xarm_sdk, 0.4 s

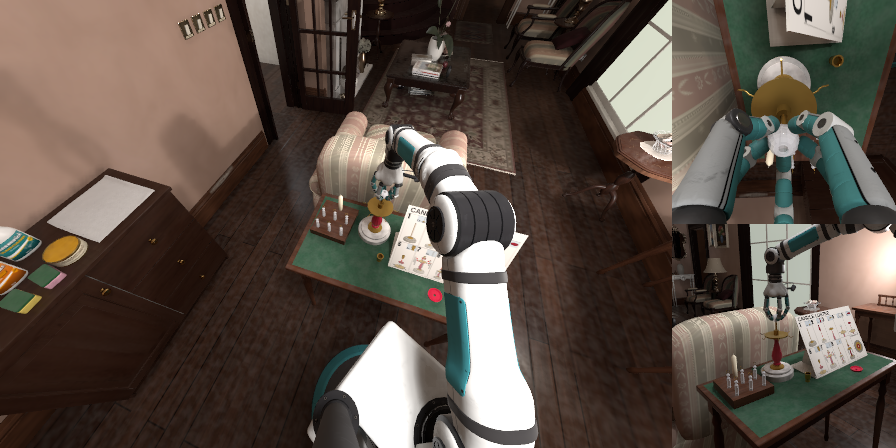R 551 503 1042, 0 0 -100, -84 55 0, 29, tips 0 -22 147, 20 -6 147, 13 18 147, -14 19 147, -22 -8 146. Base. Camera -6 239 1705, 40 38 -83, 69 -73 0
arm.set_servo_cartesian([550.5, 502.6, 1041.9, 179.9, 0.1, -123.0])
arm.set_gripper_position(154)
arm.move_thumb(0.0, -21.6, 146.6)
arm.move_index(19.5, -5.8, 146.9)
arm.move_middle(13.2, 17.9, 146.9)
arm.move_ring(-13.9, 18.6, 146.7)
arm.move_little(-22.2, -7.6, 145.9)
base.move(0.0, 0.0, 0.0)

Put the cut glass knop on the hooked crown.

arm.set_servo_cartesian([550.5, 502.7, 1022.6, 179.9, 0.1, -123.1])
arm.set_gripper_position(76)
arm.move_thumb(0.0, -7.6, 139.5)
arm.move_index(0.5, -1.6, 136.9)
arm.move_middle(1.2, 2.1, 136.0)
arm.move_ring(-1.0, 2.7, 136.6)
arm.move_little(-6.3, -1.6, 137.0)
base.move(0.0, -0.1, 0.0)
